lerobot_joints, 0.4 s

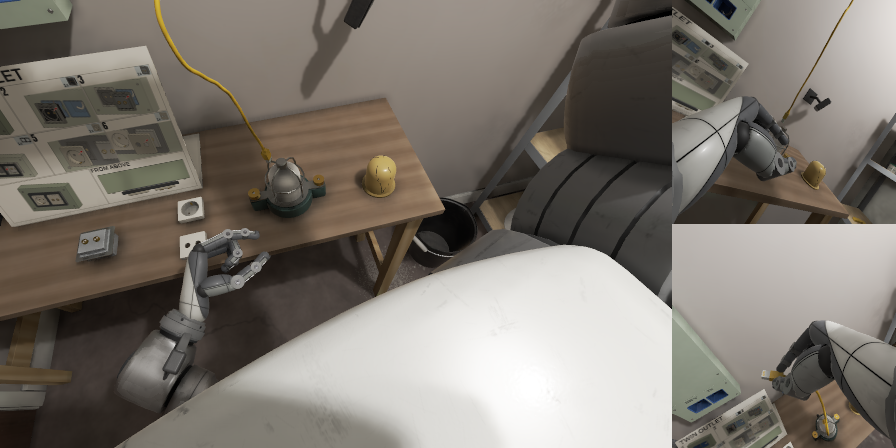R joints 141 52 -80 95 -93 102 -36, 524 -20 1457, 62 36 -69, 50 -87 0, 2, tips 16 36 135, 19 60 136, 7 49 68, -11 47 60. L joints -10 30 -51 132 -4 -8 82, 367 -29 933, 3 -99 -17, -94 3 -34, 12, tips 15 -31 134, 17 -70 135, 7 -47 80, -11 -44 71. Torso joints 716. Base. Head -31 60. Camera 110 -34 1397, 42 -25 -87, -51 -86 0
{"right_j1.pos": 140.8, "right_j2.pos": 51.7, "right_j3.pos": -79.9, "right_j4.pos": 95.2, "right_j5.pos": -92.9, "right_j6.pos": 101.8, "right_j7.pos": -36.5, "right_grip.pos": 2, "right_thumb_x.pos": 16.1, "right_thumb_y.pos": 36.1, "right_thumb_z.pos": 134.5, "right_index_x.pos": 19.2, "right_index_y.pos": 60.4, "right_index_z.pos": 135.7, "right_middle_x.pos": 7.3, "right_middle_y.pos": 48.8, "right_middle_z.pos": 67.9, "right_ring_x.pos": -11.0, "right_ring_y.pos": 47.2, "right_ring_z.pos": 60.2, "left_j1.pos": -9.7, "left_j2.pos": 30.0, "left_j3.pos": -51.0, "left_j4.pos": 131.6, "left_j5.pos": -3.6, "left_j6.pos": -7.6, "left_j7.pos": 82.3, "left_grip.pos": 11, "left_thumb_x.pos": 15.3, "left_thumb_y.pos": -30.5, "left_thumb_z.pos": 133.9, "left_index_x.pos": 16.6, "left_index_y.pos": -70.2, "left_index_z.pos": 135.2, "left_middle_x.pos": 7.2, "left_middle_y.pos": -47.0, "left_middle_z.pos": 79.7, "left_ring_x.pos": -11.1, "left_ring_y.pos": -43.6, "left_ring_z.pos": 71.2, "t1.pos": 716.0, "forward.pos": 0.0, "left.pos": 0.0, "turn_left.pos": 0.0, "pan.pos": -30.9, "tilt.pos": 60.3}

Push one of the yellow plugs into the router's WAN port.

{"right_j1.pos": 140.9, "right_j2.pos": 52.0, "right_j3.pos": -79.8, "right_j4.pos": 94.9, "right_j5.pos": -93.0, "right_j6.pos": 101.9, "right_j7.pos": -36.9, "right_grip.pos": 0, "right_thumb_x.pos": 21.1, "right_thumb_y.pos": 54.1, "right_thumb_z.pos": 128.5, "right_index_x.pos": 20.8, "right_index_y.pos": 43.3, "right_index_z.pos": 128.6, "right_middle_x.pos": 7.1, "right_middle_y.pos": 48.5, "right_middle_z.pos": 67.5, "right_ring_x.pos": -11.0, "right_ring_y.pos": 47.4, "right_ring_z.pos": 59.8, "left_j1.pos": -9.7, "left_j2.pos": 30.0, "left_j3.pos": -51.0, "left_j4.pos": 131.6, "left_j5.pos": -3.7, "left_j6.pos": -7.7, "left_j7.pos": 82.3, "left_grip.pos": 12, "left_thumb_x.pos": 15.5, "left_thumb_y.pos": -30.6, "left_thumb_z.pos": 133.9, "left_index_x.pos": 16.4, "left_index_y.pos": -70.0, "left_index_z.pos": 135.2, "left_middle_x.pos": 7.1, "left_middle_y.pos": -47.2, "left_middle_z.pos": 79.5, "left_ring_x.pos": -11.1, "left_ring_y.pos": -43.6, "left_ring_z.pos": 71.3, "t1.pos": 716.0, "forward.pos": 0.0, "left.pos": -0.1, "turn_left.pos": 0.0, "pan.pos": -30.8, "tilt.pos": 60.3}
